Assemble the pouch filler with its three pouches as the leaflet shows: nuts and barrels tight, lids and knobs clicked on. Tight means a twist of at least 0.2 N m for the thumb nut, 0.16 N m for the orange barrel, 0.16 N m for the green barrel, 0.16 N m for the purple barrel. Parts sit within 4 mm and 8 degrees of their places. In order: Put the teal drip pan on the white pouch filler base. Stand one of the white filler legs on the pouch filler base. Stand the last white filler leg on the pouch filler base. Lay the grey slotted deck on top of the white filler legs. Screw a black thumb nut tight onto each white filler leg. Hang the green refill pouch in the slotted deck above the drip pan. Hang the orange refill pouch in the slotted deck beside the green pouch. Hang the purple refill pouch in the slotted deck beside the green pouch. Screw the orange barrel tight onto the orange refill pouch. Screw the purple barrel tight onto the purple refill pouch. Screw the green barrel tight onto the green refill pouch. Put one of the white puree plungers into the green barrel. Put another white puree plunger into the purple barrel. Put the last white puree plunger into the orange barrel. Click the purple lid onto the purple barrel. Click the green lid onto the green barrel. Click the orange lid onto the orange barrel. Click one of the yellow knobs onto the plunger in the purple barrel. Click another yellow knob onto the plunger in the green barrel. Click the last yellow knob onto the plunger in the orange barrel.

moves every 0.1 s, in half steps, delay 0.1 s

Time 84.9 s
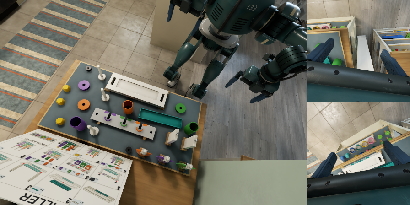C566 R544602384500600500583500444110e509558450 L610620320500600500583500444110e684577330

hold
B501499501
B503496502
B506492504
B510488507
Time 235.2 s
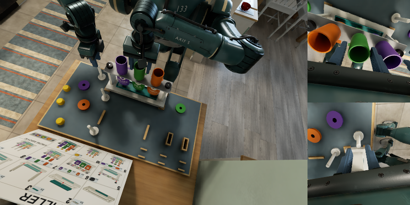C566 R456632352500600501512499599030e409564408 L502615336500600500401500511054e576570324

L500500500500398500500
L500498500500398500500e504476511
L499500502502396501500
L500500500500396500500e503474512
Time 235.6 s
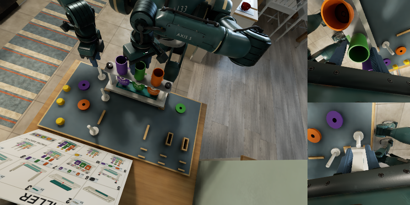C566 R456632352500600501512499599030e409564409 L503615336500600500423500437054e577565326

L500500500500398500500
L500500500500398500500e502472514
L500500500500398500500
L500500500500398500500e501472518
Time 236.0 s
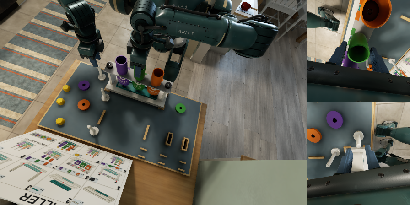C566 R456632352500600501512499599030e409564409 L503615336500600500491500400054e578559329

L500500500502398501500
L500498500500414500500
L500500500500438500460e497480513
L499500502500464500460
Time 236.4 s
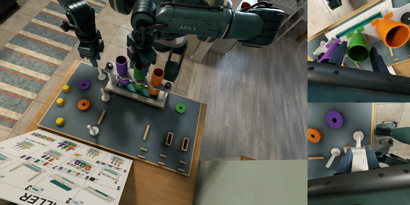C566 R456632352500600501512499599030e409564409 L503615336500600500561500420054e578554333

L500500500500488500460
L500500500500498500490
L500500500500502500490
L500500500500526500490
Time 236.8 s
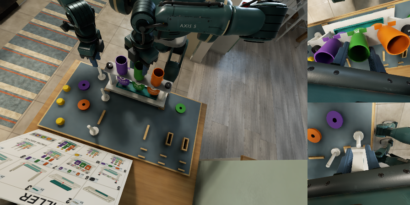C566 R456632352500600501512499599030e409564408 L502615336500600500573500431044e577552334

L500500500500556500500
L500500500500582500500e502522484
L500500500500602500500
L500500500500610500500e501528483
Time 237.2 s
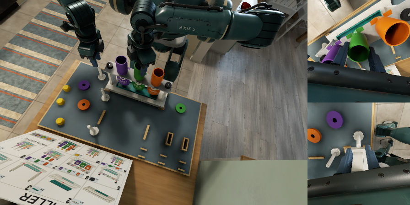C566 R456632352500600501512499599030e409564409 L502615336500600500550500413044e578555331

L501500498500610500500
L501500498500610500500e499528484
L501500498500610500500
L500500500500610500500e497526488
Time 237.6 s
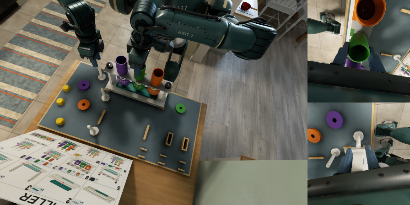C566 R456632352500600501512499599030e409564409 L502615336500600501459501409044e577562328

L500500500500610500500
L502502501498612499500e497524490
L501502498500612500500
L501500498500610500500e496522492
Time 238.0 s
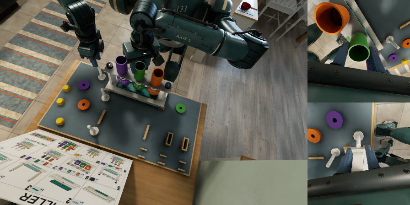C566 R456632352500600501512499599030e409564408 L502615336500600501404500471044e577568325

L501500498500610500500
L500502500499612502500e498520493
L500502500497610500500
L500502500499610502500
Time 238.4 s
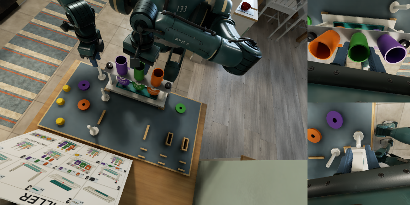C566 R456632352500600501512499599030e409564409 L502615336500600501410500543044e576573323

L501502498500610500500e496520495
L500502500500590500500
L500502500500564500500
L500500500500538500500
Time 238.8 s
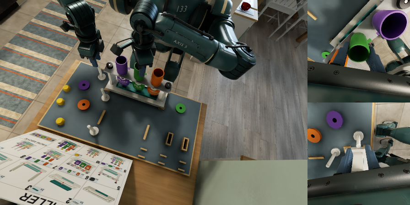C566 R456632352500600501512499599030e409564409 L503615336500600501477499597044e575577322

hold
hold
L500500500500500500510
hold
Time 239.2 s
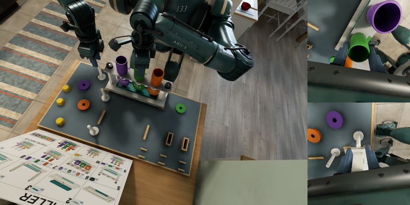C566 R456632352500600501512499599030e409564408 L503615336500600501494499600044e575578322

hold
hold
L500500500500498500500
L500500500500474500500
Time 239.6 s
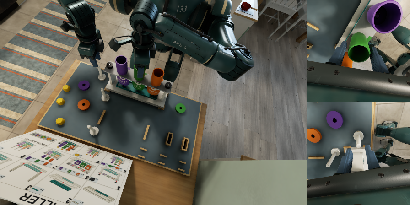C566 R456632352500600501512499599030e409564408 L503615336500600501494499600054e575578322

L500500500500444500500e505484504
L500500500500418500500
L500500500500400500500
L500500500500392500500e506480505
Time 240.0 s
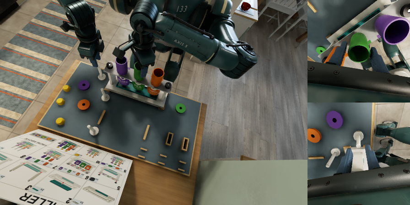C566 R456632352500600501512499599030e409564409 L503615336500600501448499585054e575576322

L500500500500392500500
L500500500500392500500
L500500500500390500500e504476508
L500500500500390500500
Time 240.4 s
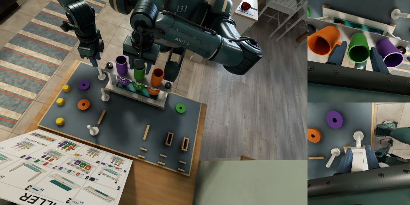C566 R456632352500600501512499599030e409564408 L502615336500600501404500529054e576572323

L500498500500390500500e504472511
L500500500500390500500
L500500500500390500500e501474511
L500500500500392500500
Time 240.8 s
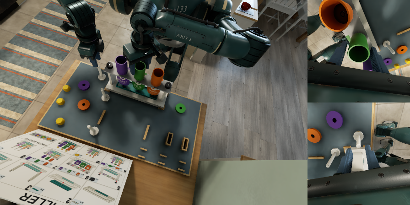C566 R456632352500600501512499599030e409564408 L502615336500600500421500438054e577566326

L500498500500392500500e502472514
L500500500500390500500
L500500500500390500500e501472516
L500500500502392501500
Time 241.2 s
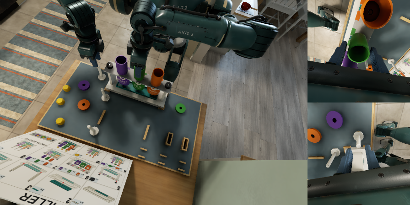C566 R456632352500600501512499599030e409564408 L503615336500600500483500401054e577560328

L500498500502392501500e501470518
L500500500500410500500
L499500502500436500460
L500500500500464500460
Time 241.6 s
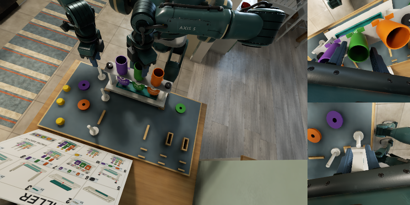C566 R456632352500600501512499599030e409564408 L503615336500600500562500421054e578554332

L500500500500488500460
L500500500500498500490
L500500500500502500490
L500500500500526500490
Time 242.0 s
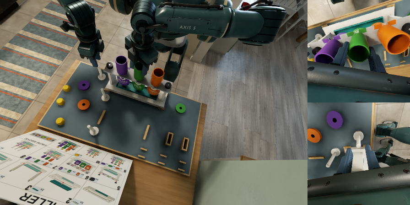C566 R456632352500600501512499599030e409564408 L502615336500600500570500429044e577553333

L500500500500556500500e502512491
L500500500500582500500
L500500500500602500500e501526483
L500500500500610500500
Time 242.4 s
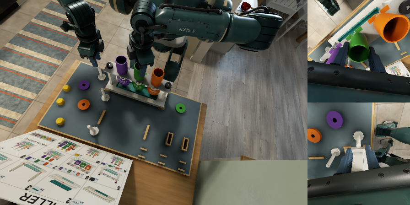C566 R456632352500600501512499599030e409564409 L502615336500600500528500404044e578556331

L500500500500610500500e499528484
L500500500500610500500
L500500500500612500500e497526488
L501500498500612500500
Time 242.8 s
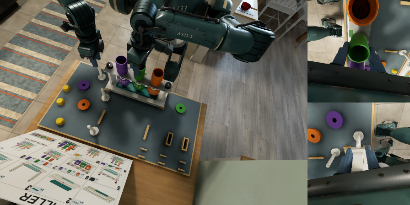C566 R456632352500600501512499599030e409564408 L502615336500600501446500416044e577563327

L500500500500610500500
L500500500498610499500e497522490
L500500500500610500500
L501500498500612500500e498520493
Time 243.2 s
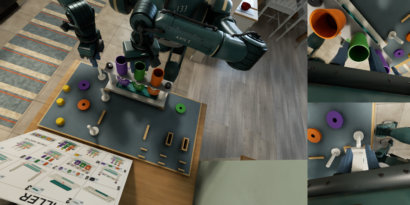C566 R456632352500600500512500599030e409564409 L502616336500600501401500485044e577568325

L501500498500610500500
L500500500499600502500
L500500500499586502500
L500500500499570502500e500508497
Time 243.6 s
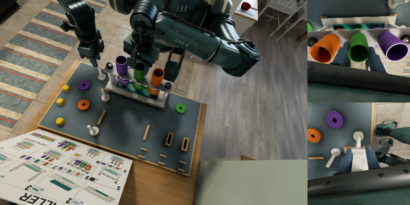C566 R456632352500600501512499599030e409564409 L502616336500600501420500560044e576574323

L500500500500558500500
L500500500500544500500
L500500500499532502500
L500500500499520502500
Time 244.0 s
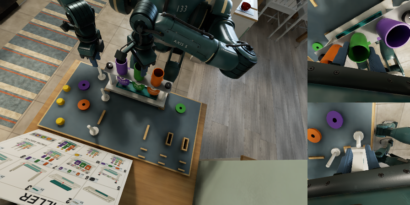C566 R456632352500600501512499599030e409564408 L502616336500600501449499586044e575576322

hold
hold
R501518498498500499500
R501538498
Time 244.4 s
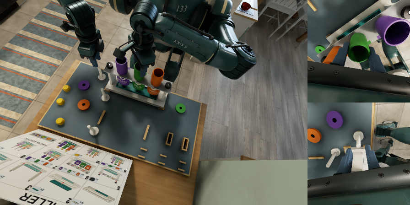C566 R456632352500600501512499599030e409564408 L502616336500600501454499589044e575576322

R500546500
R500544500
R500534500e492526491
R500522500500500500470e492526494 L501500498500502500510
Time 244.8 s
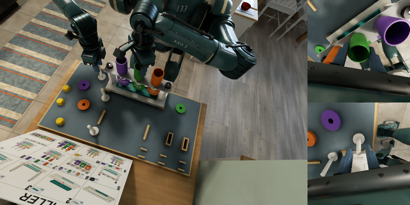C566 R456642352500600500512500599030e408567406 L502616336500600501454499589044e575576322

R500510500
L500500500
R500500500
hold
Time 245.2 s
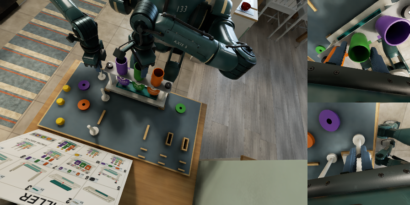C566 R456644352501600500512500599012e407570406 L503616336500600501455499589054e575576322

hold
R500498500 L500500500
R500488500 L500490500
R500472500 L501476498499498502500
R500442500 L501458488498496503500
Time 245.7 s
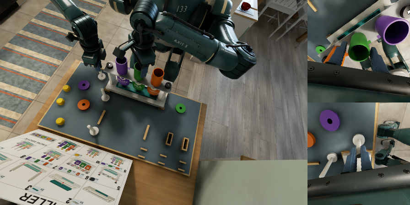C566 R456642352500600500512500599010e407570406 L503614336500600501455499589054e575576322

R500412500 L505446471496494505476e515464509
R500390500 L508448441493490512500e532466507
R501378498 L512462413490484520500e548486500
R510374497 L515498393487480523500e555514492
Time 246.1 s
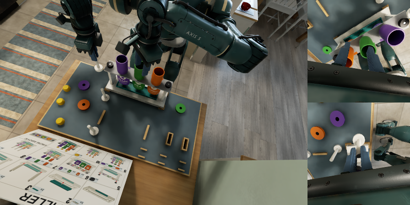C566 R456625352501600500513500599010e408565410 L503604329495600497450500587040e579570324

R519378495 L517532384484478523500e558534487
R538386487 L517558387483478522500e555546487
R558398477 L517572394481480521500e551552489
R579420470 L516576401482482519500e545552492
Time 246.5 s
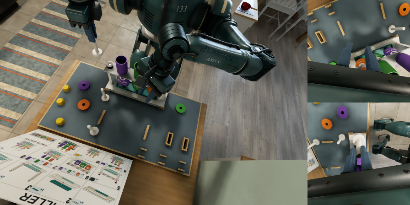C566 R462595349501600500513500599010e415554409 L508612301478596482435500576030e591576322

R597442464 L515570413485484516500
R610468459 L509554436489486511500
R616492458500498500500 L505534461492492507500
R606508461 L502516481495496504500
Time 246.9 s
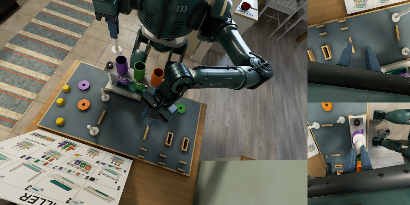C566 R481584342500600500513500599010e431542397 L510624285471591471428499569030e598586320

R591518467
R561520477
R534518486
R513512493
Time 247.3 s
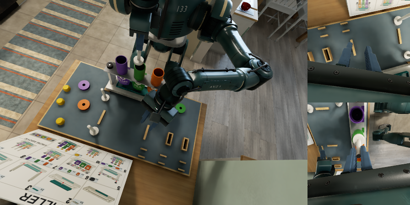C566 R501587335499600500512500599010e446540386 L511626283470590468427500568030e599587320

hold
hold
hold
hold
R500508500
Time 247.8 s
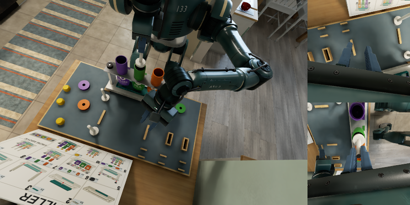C566 R503588335500600500512500599010e447540384 L511626283470590468427500568030e599587320

R498514499
R498518499
R498520499
R500530500
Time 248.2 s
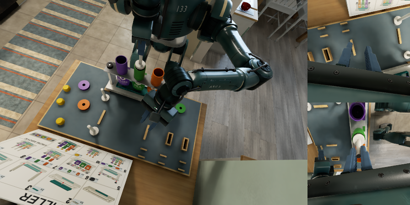C566 R503592334500600500512500599010e446541384 L511626283470590468427500568030e599587320

R500540500
R500542500e497504498
R500542500
R502536501
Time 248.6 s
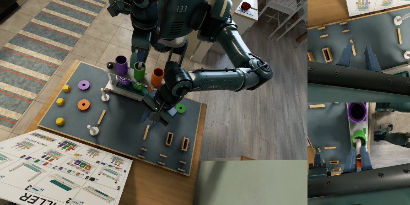C566 R502599334500600500512500599010e445542383 L511626283470590468427500568030e599587320

R500528500
R500518500
R500510500
R500504500
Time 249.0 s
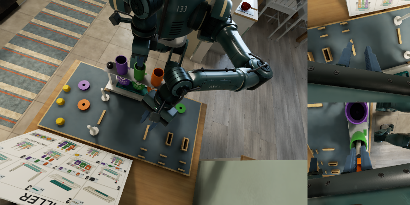C566 R503606335500600500512500599010e444544382 L511626283470590468427500568030e599587320

R500502500
L500500500
hold
R500502500500500500513
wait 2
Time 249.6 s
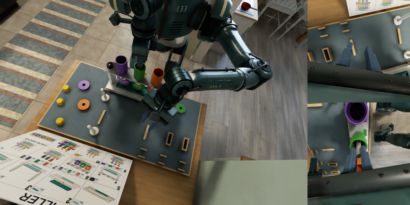C566 R503606335500600500512500599015e444544382 L511626283470590468427500568030e599587320

hold
R500498500
R500492500
R498482499
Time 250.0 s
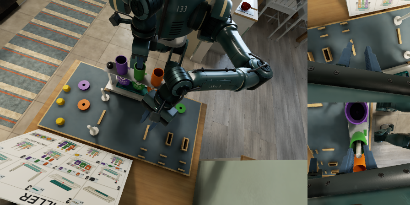C566 R503606335500600500512500599023e444544382 L511626283470590468427500568030e599587320

R492468497
R481458495
R457464487
R433478478500500500507
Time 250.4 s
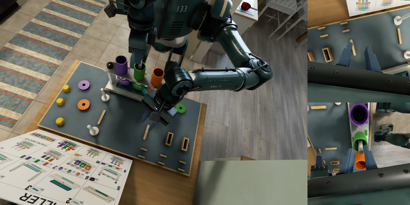C566 R499599334500600500512500599023e443543383 L511626283470590468427500568030e599587320

R412502472
R401524468500502500500
R404548471
R416566475
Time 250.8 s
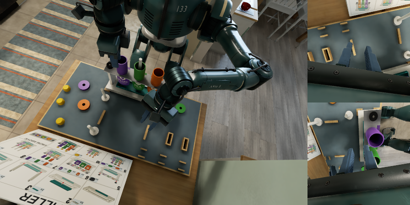C566 R480601327500600500513500599024e434547386 L511626283470590468427500568030e599587320

R433582478
R449594484
R466596489
R479586494e486528492
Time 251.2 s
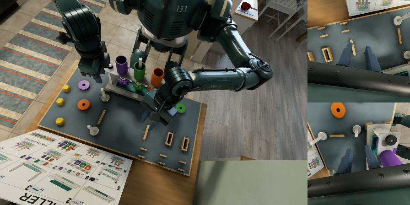C566 R467617323500600500512500599030e425557386 L511626283470590468427500568030e599587320

R490562497
R496538499
R498518499
R500506500
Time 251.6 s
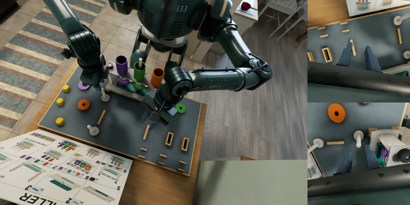C566 R464632322500600500512500599030e423562384 L511626283470590468427500568030e599587320

R502500501
hold
R500502500
R500518500
R503536500
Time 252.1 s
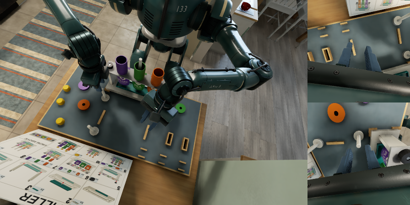C566 R464633322500600500512500599030e423562384 L511626283470590468427500568030e599587320

R503544500
R500544500
R500534500
R500522500500500500470
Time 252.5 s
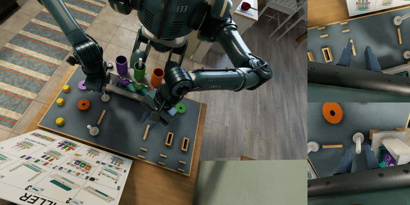C566 R464641323500600500512500599030e422565382 L511626283470590468427500568030e599587320

R500510500
hold
hold
R500500500
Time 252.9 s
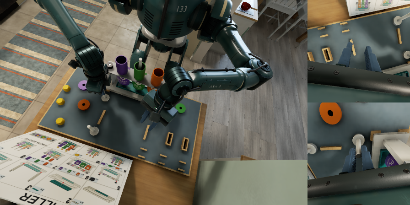C566 R464644323500600500512500599014e422567381 L511626283470590468427500568030e599587320

hold
R500498500
R500490500
R500474500
R500448500
